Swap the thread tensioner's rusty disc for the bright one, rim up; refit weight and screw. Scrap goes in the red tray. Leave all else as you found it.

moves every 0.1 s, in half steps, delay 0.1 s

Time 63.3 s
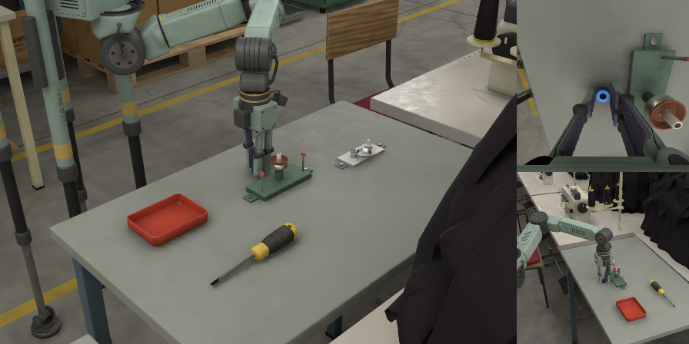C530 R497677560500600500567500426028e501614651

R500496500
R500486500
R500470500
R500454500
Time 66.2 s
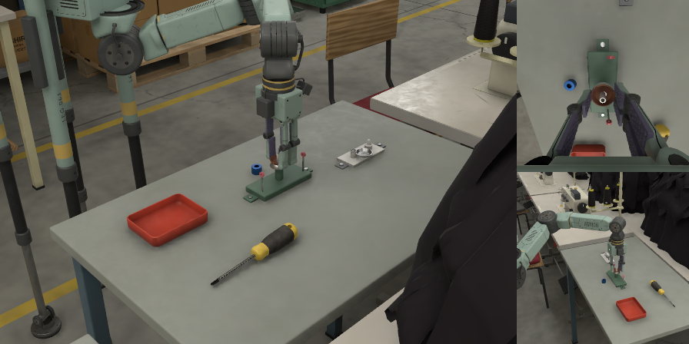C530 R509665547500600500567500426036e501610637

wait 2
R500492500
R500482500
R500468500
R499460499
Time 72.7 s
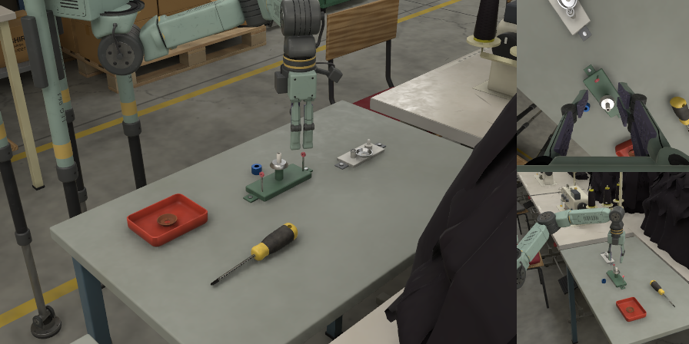C530 R522656553500600500519500402049e501612638

R596520556500460500500
R591520554500460500500
R593522556500458500500
R590522553501458499500
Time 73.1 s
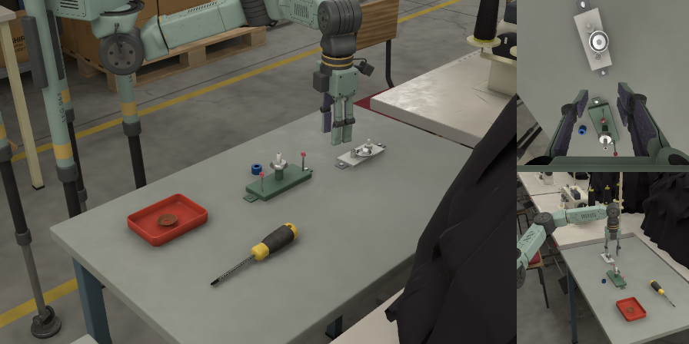C530 R541660564499600500546500411049e502614644

R581528548501464499500
R562536536500474497500
R539540523500484497500
R519534512
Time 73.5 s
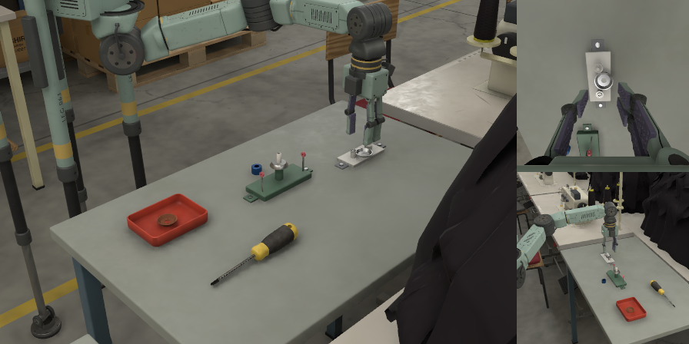C530 R557667573500600500566500425049e503617645

R506522503
R500508500500500500500
R500502500
hold
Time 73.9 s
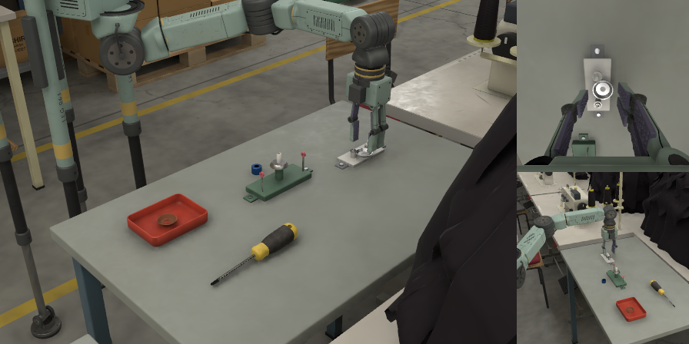C530 R558671574500600500567500426049e503619645

hold
R500506500
R500512500
R500522500
R499528499
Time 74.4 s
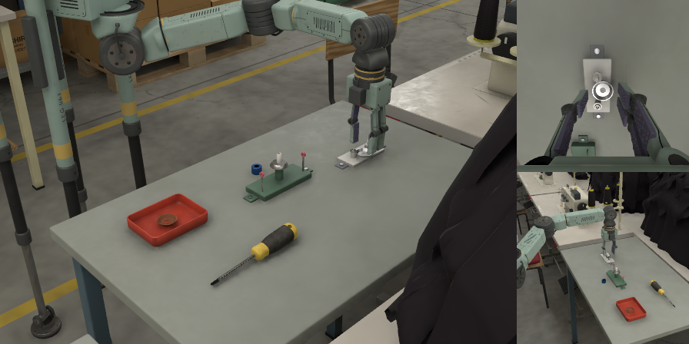C530 R558672574500600500567500426049e503620646

R499524499
R500518500
hold
hold
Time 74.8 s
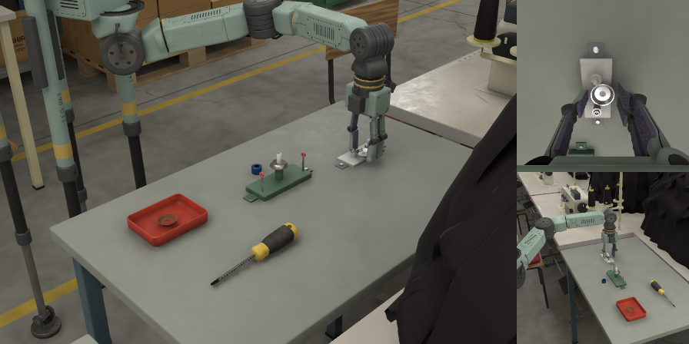C530 R558677574500600500567500426049e504622646

hold
R500500500500500500483
hold
hold
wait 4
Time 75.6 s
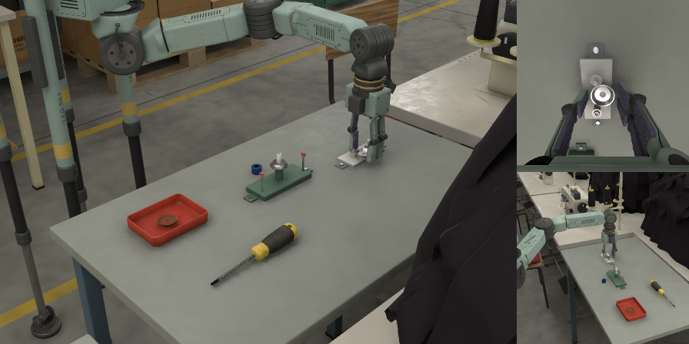C530 R558677574500600500567500426046e504622646

hold
hold
hold
R500500500500500500493
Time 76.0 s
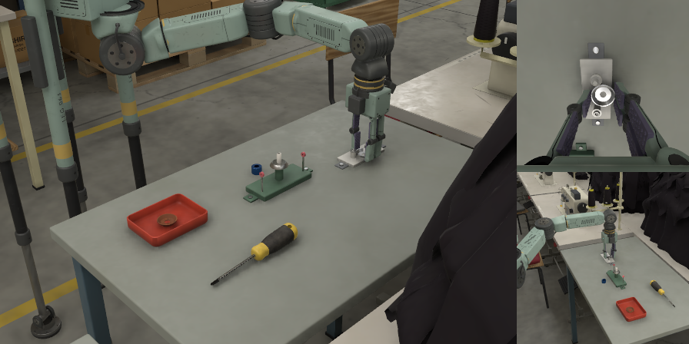C530 R558677574500600500567500426037e504622646

R500500500500500500504
hold
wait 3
R504496496
R508492491
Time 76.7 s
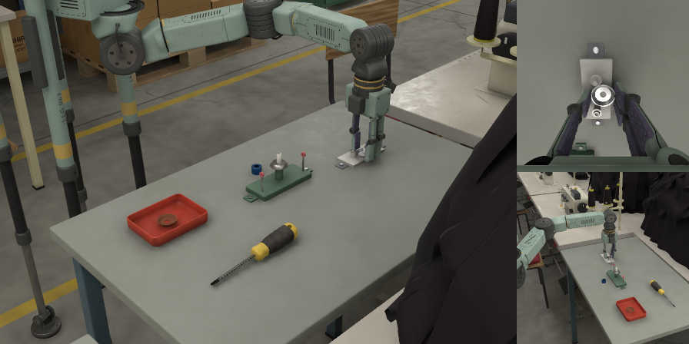C530 R558677574500600500567500426036e504622646

R507484490
R505474491
R501454496
R493436493
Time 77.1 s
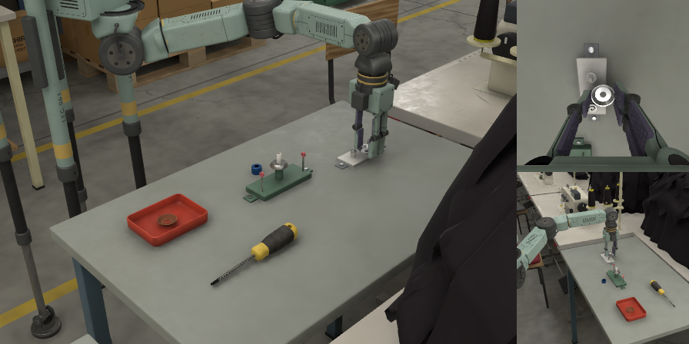C530 R559673572500600500567500426036e504621643

R465428482
R436434466
R412454457e493478505
R400474449
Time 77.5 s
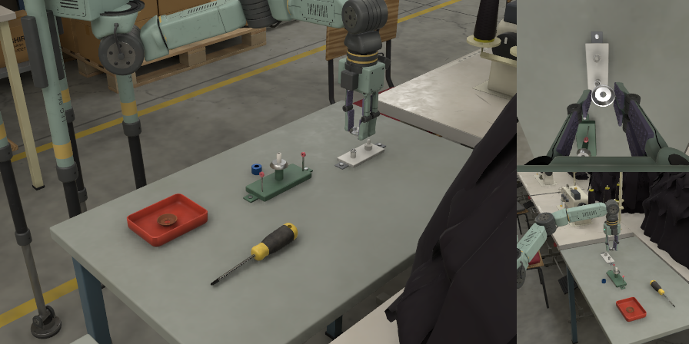C530 R551659568501600500567500426036e502614642

R395490446
R393492445
R392492446
R396492448
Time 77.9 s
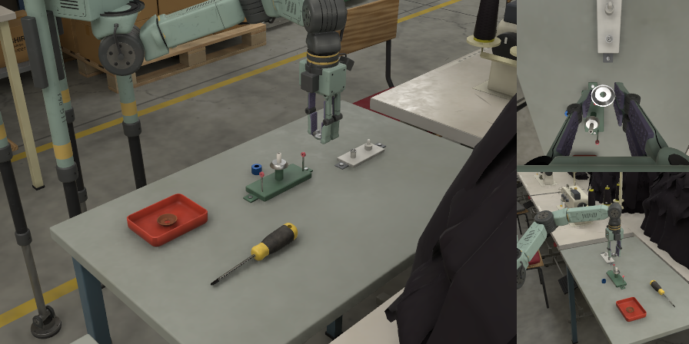C530 R529656557501600500567500426036e501611642

R408496453
R422502461
R451514474
R477520487
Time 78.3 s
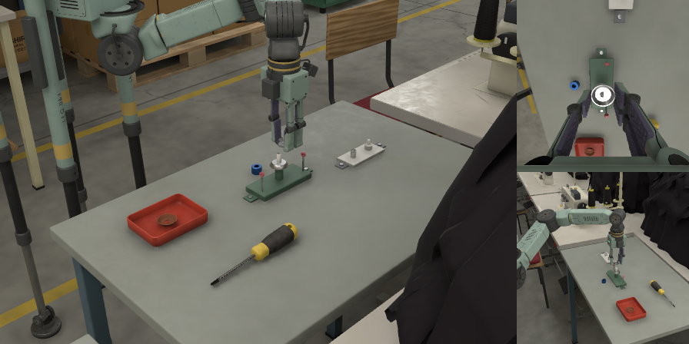C530 R511656548500600500567500426036e500608637

R494516497
hold
R500500500
hold
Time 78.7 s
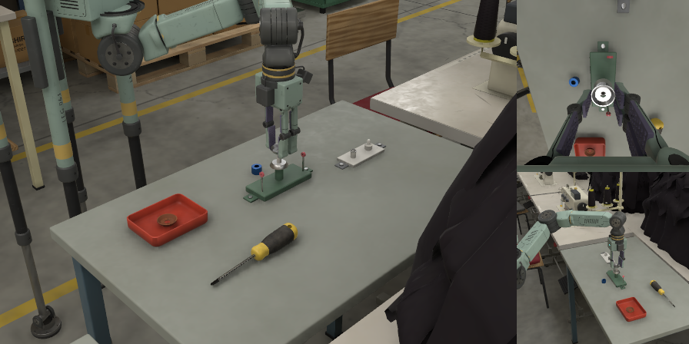C530 R509659547500600500567500426036e500609636

hold
R500504500
R500508500
R500510500
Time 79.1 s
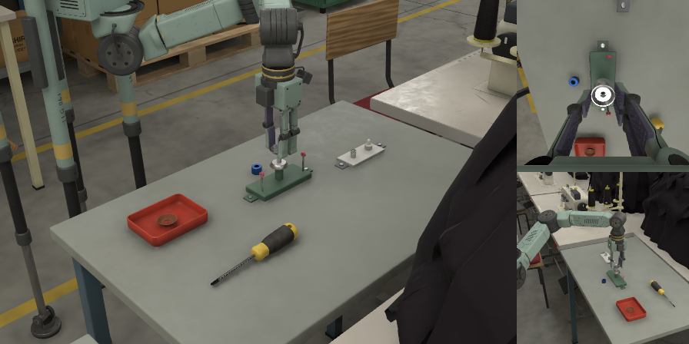C530 R509659547500600500567500426036e500609636

R500510500
R500510500
R501512501
R501512501
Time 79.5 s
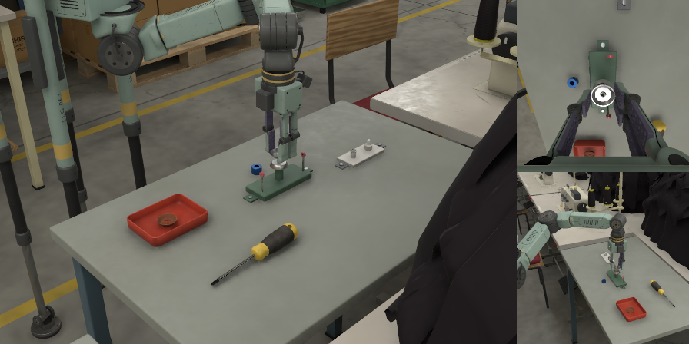C530 R509661547500600500567500426036e501610636

R500512500
R500510500
R500510500
R500510500
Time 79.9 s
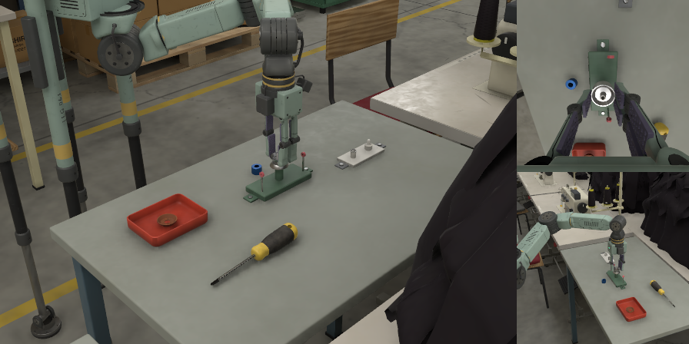C530 R509664547500600500567500426036e501611636

R500510500
R500506500
hold
hold
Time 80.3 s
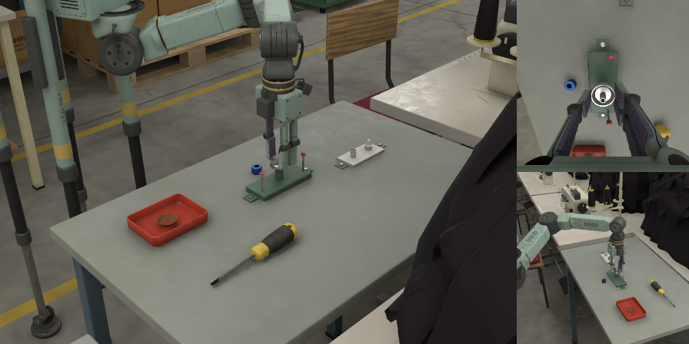C530 R509665547500600500567500426036e501612636

R500500500500500500510
hold
hold
hold
hold
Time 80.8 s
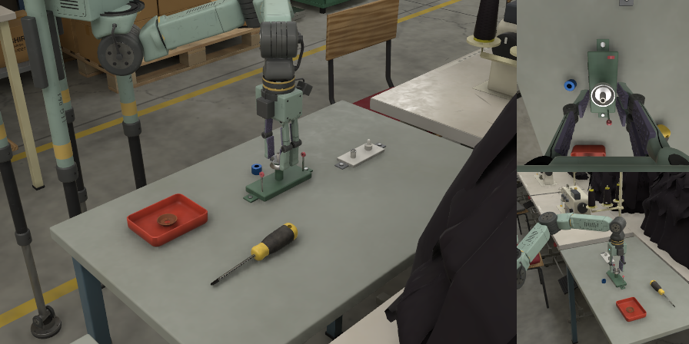C530 R509665547500600500567500426047e501612636

hold
R500496500
R500490500
R500478500
R500468500
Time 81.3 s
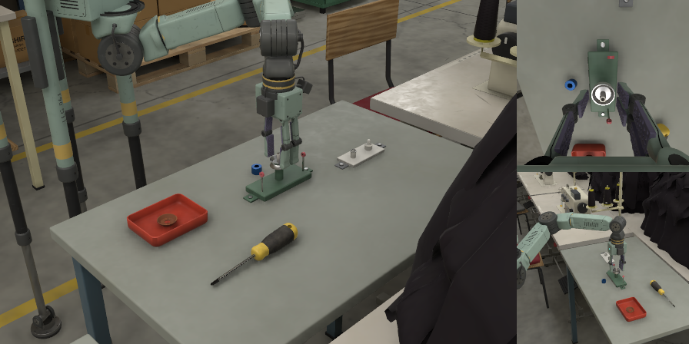C530 R509664547500600500567500426047e501612636

R495464506500500500497
R486462515
R470470532500500500491
R454486553e498492555
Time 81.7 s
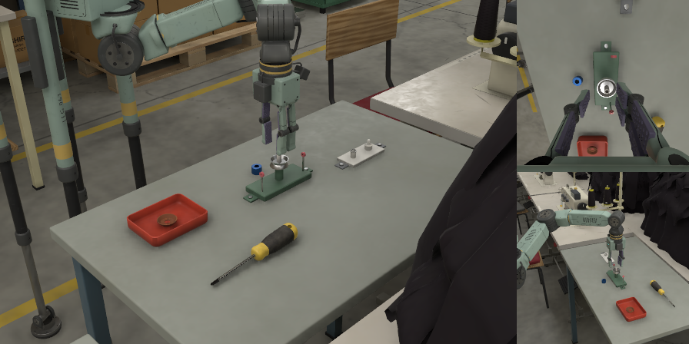C530 R508656549500600500567500426042e500608637

R449514559500500500495
R459546547
R473566529
R488568513
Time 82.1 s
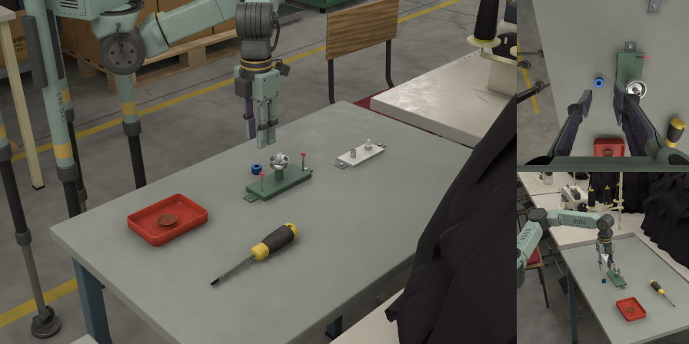C530 R498661559501600500567499426035e500608649

R497554503
R500538500
R500520500
R499508499
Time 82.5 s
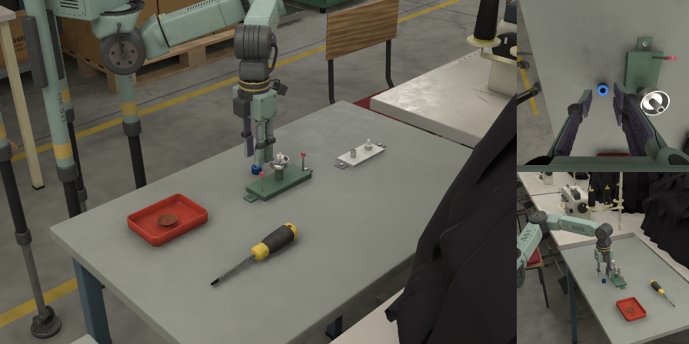C530 R497671560500600500567500426035e501613650

hold
R500500500
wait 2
R500510500
R500522500
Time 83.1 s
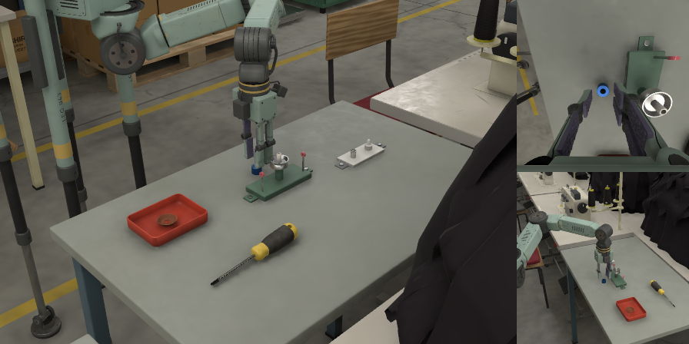C530 R497672560500600500567500426035e501613650

R500528500
R500524500
R500516500
hold
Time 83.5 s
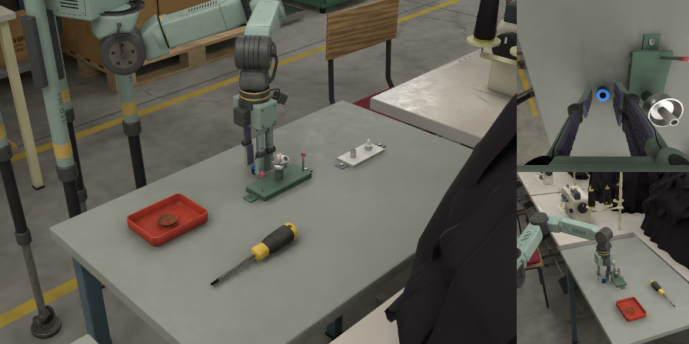C530 R497677560500600500567500426035e502615650

hold
R500500500500500500480
hold
hold
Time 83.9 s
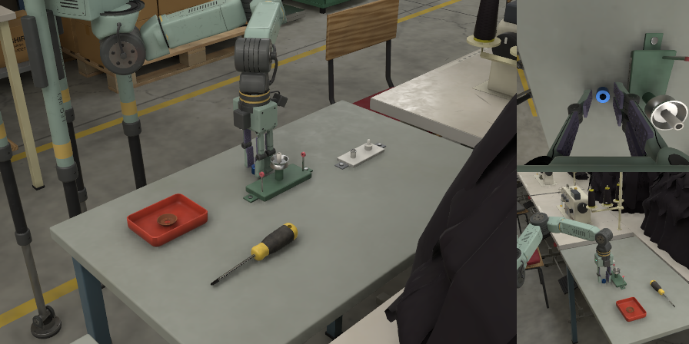C530 R497677560500600500567500426033e502616650

hold
hold
hold
hold
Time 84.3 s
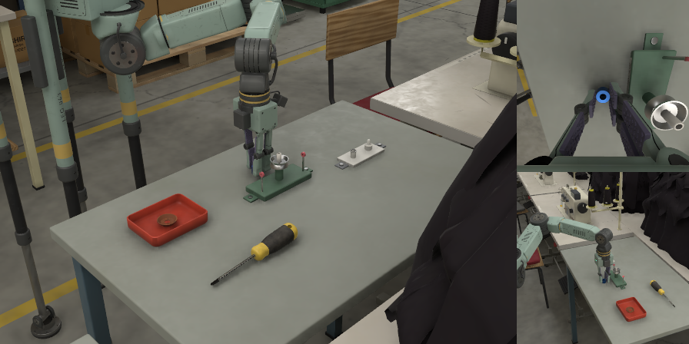C530 R497677560500600500567500426021e502616650

R500498500500500500491
hold
hold
hold
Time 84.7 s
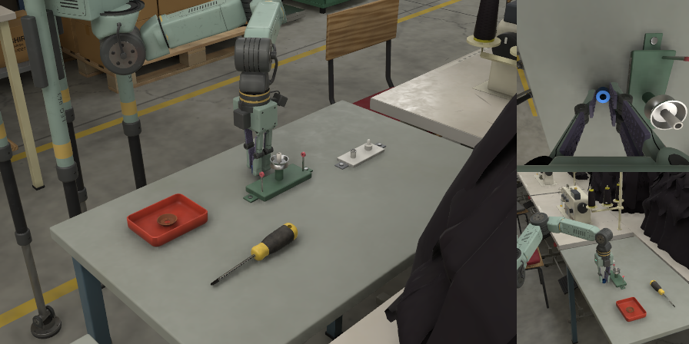C530 R497677560500600500567500426020e502615650

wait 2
R500492500
R500478500
R500458500
R500442500e494482500
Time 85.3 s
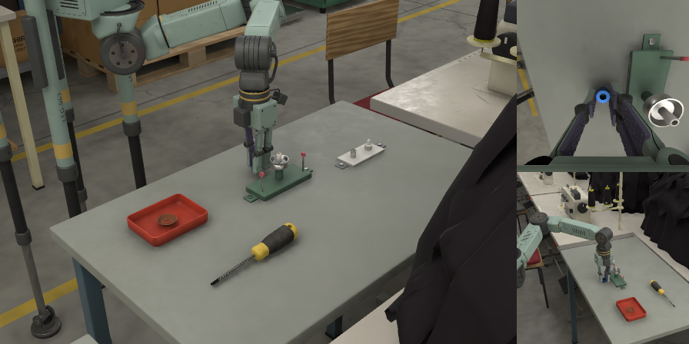C530 R497675560500600500567500426020e502614651

R500420500
R505410494
R526426472
R546454447
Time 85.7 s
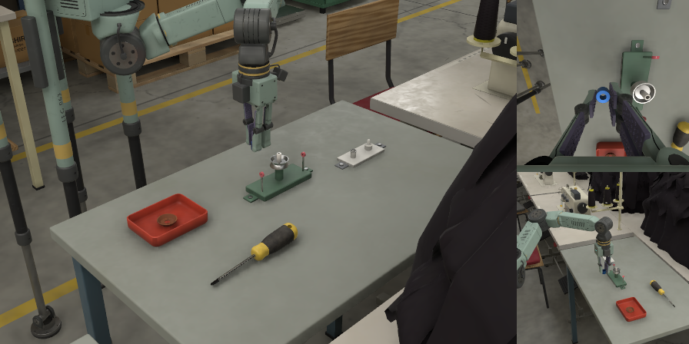C530 R498660560500600500567500426020e500609650

R554482438
R549500444
R533514465
R515522484
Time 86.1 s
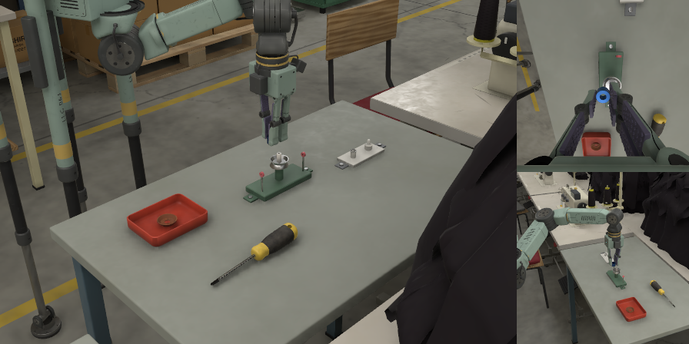C530 R507654549499600501567501426020e499607638

R504516496
hold
hold
hold
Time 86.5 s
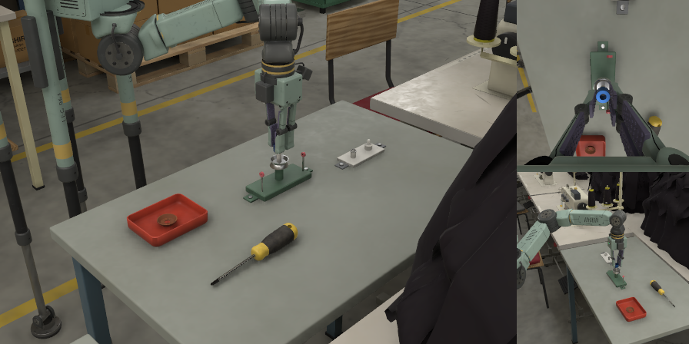C530 R509657547500600500567500426020e500608636

R501504501
R503508500
R503510500
R500510500
R499510501
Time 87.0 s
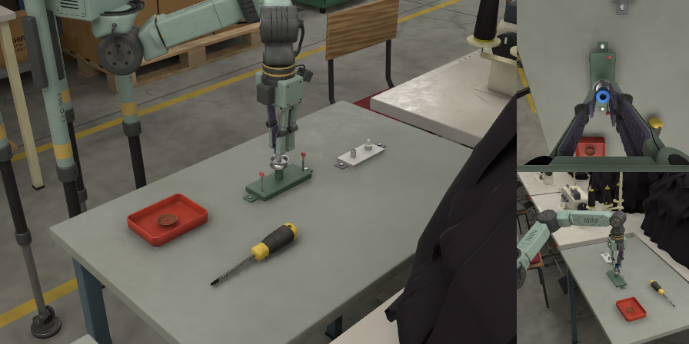C530 R510658547500600500567500426020e500609636

R500510500
R500512500
R500512500
R500510500
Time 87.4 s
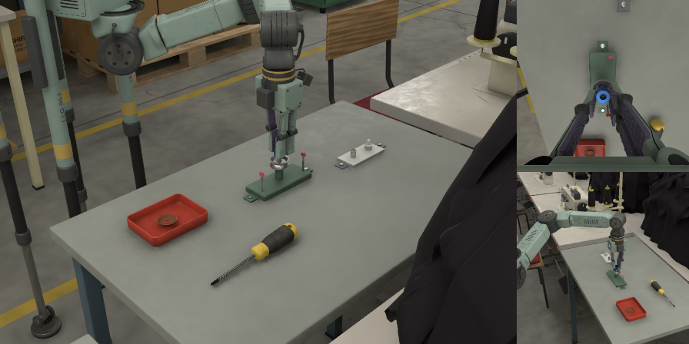C530 R510660547500600500567500426020e500610636

R500508500
R500510500
R500510500
hold
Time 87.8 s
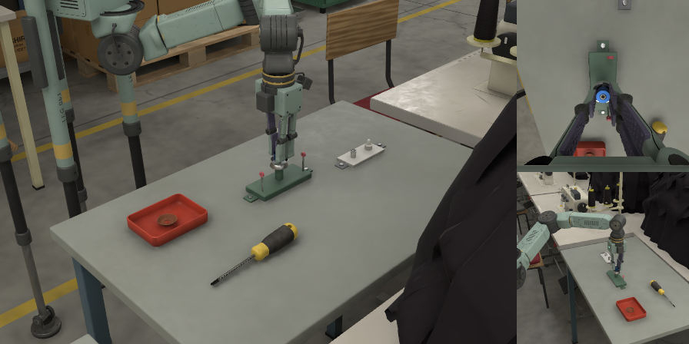C530 R509662547500600500567500426020e501611636

R500502500
hold
hold
R500500500500500500510
hold
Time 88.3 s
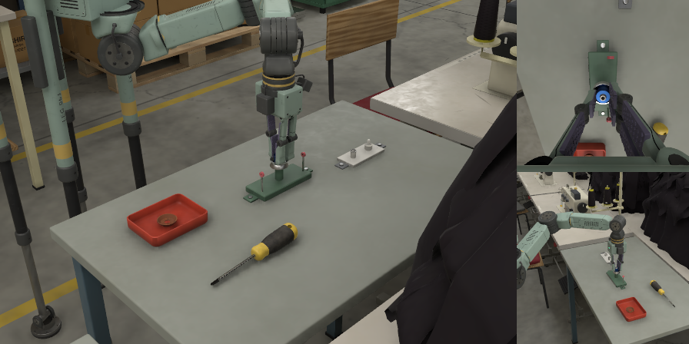C530 R509663547500600500567500426020e501611637

hold
hold
R500498500
R500492500
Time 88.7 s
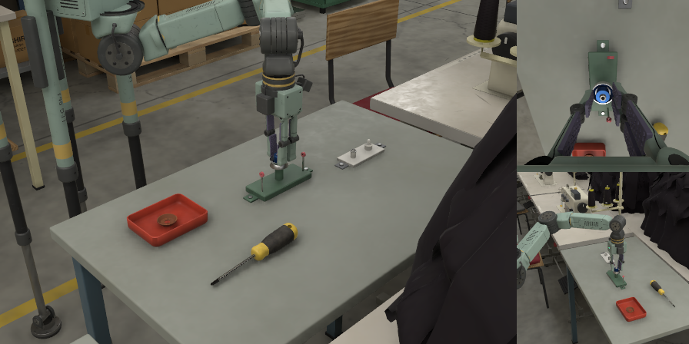C530 R509663547500600500567500426031e501611637

R500484500
R500478500
R507472504
R520462511
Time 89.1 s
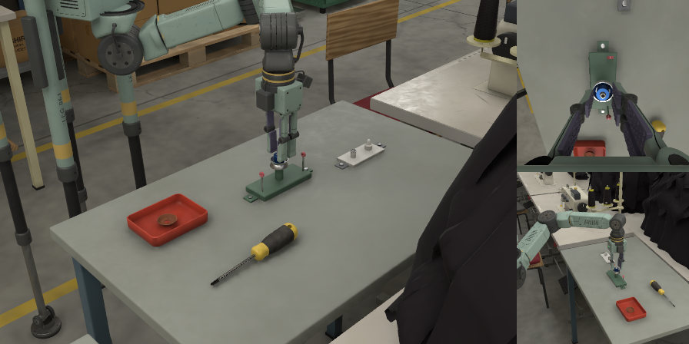C530 R509661547500600500567500426030e500610636

R541468524500496500500
R565484538500490500500
R584502550500486500497e506514532
R593508556500486500500
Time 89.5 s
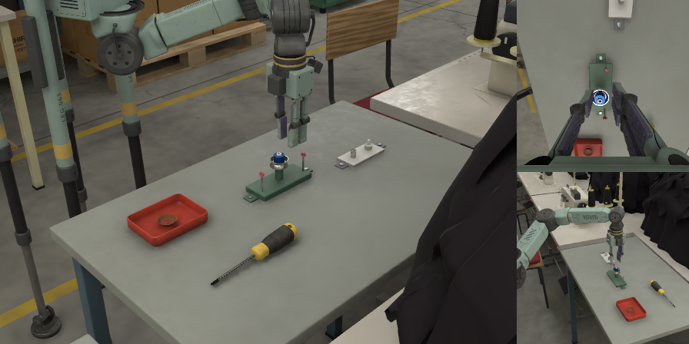C530 R517655551500600500569500428030e500608639

R593510556500486500497
R593512556500486500500
R588520552500486500500
R587532550501486499500
